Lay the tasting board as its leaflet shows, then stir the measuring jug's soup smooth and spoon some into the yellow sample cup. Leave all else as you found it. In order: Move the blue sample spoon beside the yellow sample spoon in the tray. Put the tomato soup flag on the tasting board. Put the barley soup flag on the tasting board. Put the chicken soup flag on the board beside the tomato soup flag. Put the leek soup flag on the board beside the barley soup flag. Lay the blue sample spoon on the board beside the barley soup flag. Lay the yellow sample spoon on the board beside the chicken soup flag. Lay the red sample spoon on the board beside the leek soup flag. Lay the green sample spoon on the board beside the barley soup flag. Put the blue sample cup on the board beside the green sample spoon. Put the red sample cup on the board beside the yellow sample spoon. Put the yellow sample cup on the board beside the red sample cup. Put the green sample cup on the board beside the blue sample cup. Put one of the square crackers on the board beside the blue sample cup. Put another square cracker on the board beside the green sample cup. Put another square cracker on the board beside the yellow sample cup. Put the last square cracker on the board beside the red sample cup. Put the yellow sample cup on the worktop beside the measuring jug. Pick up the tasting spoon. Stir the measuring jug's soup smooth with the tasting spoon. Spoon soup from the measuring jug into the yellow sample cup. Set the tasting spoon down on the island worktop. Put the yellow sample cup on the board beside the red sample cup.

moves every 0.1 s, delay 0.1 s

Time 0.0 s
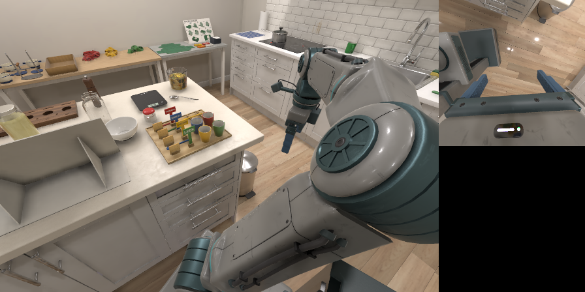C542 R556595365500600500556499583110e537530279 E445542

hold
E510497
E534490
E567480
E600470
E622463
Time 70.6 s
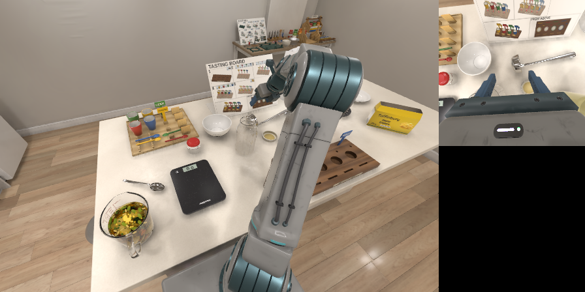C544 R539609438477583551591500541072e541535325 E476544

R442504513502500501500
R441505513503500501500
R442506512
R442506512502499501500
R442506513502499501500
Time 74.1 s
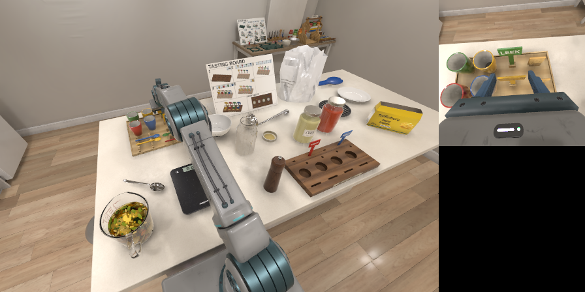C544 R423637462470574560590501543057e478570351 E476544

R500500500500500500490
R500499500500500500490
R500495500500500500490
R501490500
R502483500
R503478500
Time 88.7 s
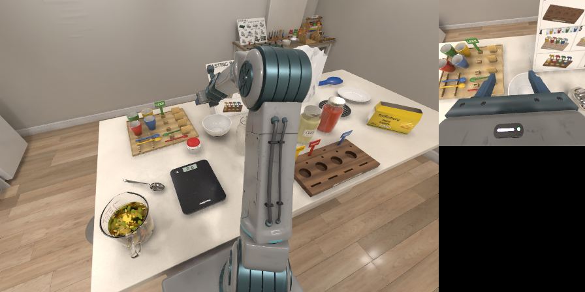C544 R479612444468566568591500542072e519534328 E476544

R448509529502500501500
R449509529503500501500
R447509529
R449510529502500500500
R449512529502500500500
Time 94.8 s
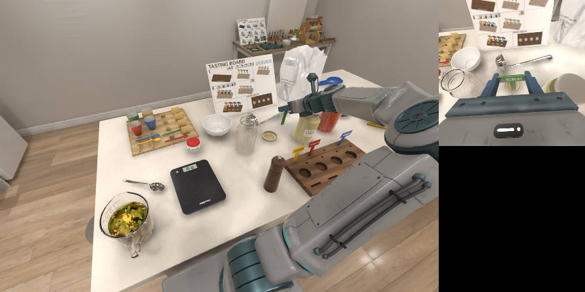C544 R575608423467560573591500541055e581544298 E476544

R555509481
R555512481
R554515481500501500500
R549521483
R544526485
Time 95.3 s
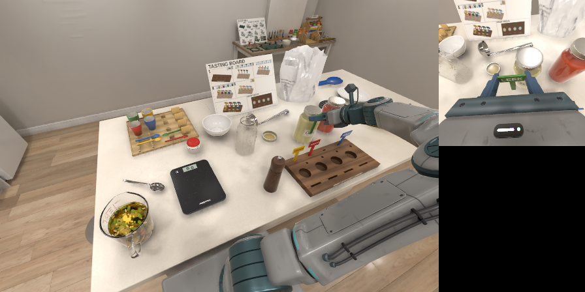C544 R602614414467560573591500541055e590551293 E476544

R534528488
R524528491
R514523495
R508516498
R503508499
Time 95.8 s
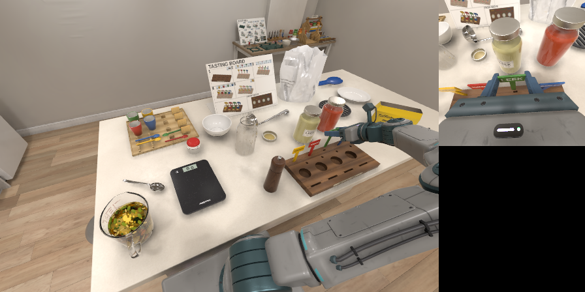C544 R619628408468560573591500540055e599563292 E476544

hold
hold
R500500500
hold
hold
R499500500
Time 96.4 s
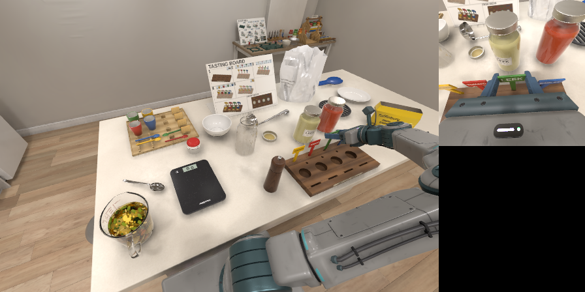C544 R620630408468560573592500540055e600564292 E476544

R499501500499500500500
R500502501
R500504501
R499505500
R499505499
R500505500
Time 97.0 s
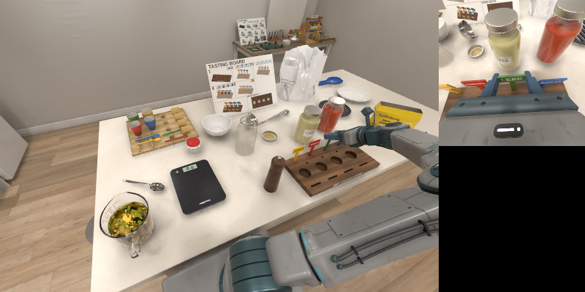C544 R619631408468561573592500540055e600565293 E476544

R500505500
R500505500
R500505500
R500505500
R500505500
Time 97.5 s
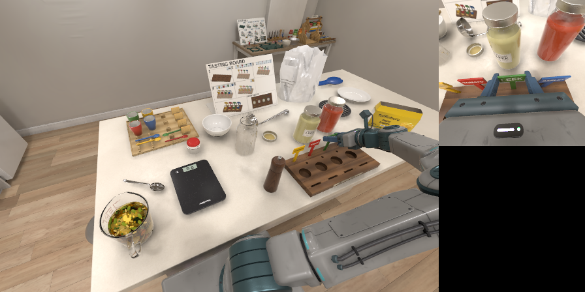C544 R619634408468561573592500540055e601566293 E476544

R500504500
hold
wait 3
R499501500
hold
hold
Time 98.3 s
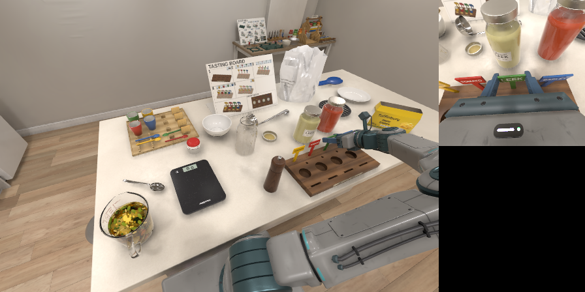C544 R619636408468561573592500540055e601567293 E476544

hold
R499501500500499500513
hold
hold
hold
R500496500
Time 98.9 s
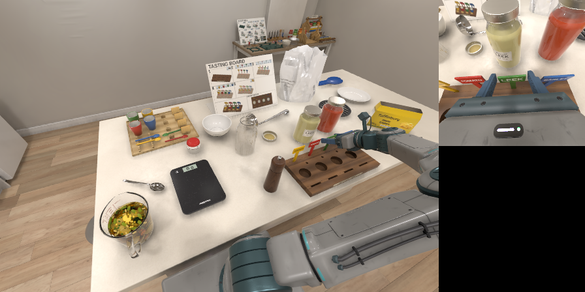C544 R619636408468560573591500541068e601567293 E476544

R500491500
R500483500
R499476500
R496470500
R491464501499499500500
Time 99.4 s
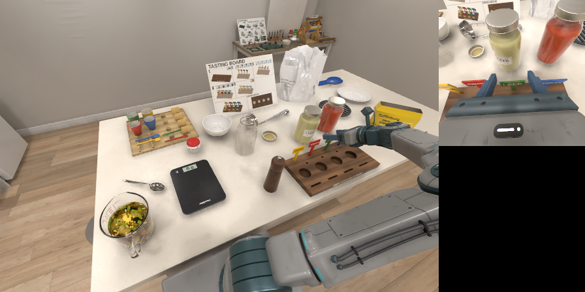C544 R619629408468560573591500541068e599564292 E476544

R481461502499496500460
R470461503500493499460
R459465504500490498465
R449472504500488498500
R443481505499486498500
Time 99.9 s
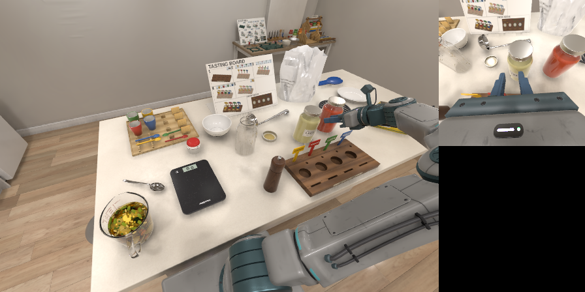C544 R604608409461562568586498551028e588550293 E476544

R441489505499486498500
R439494506500486498500
R439498505500486498500
R438501505499485498500
R439504505499485498500
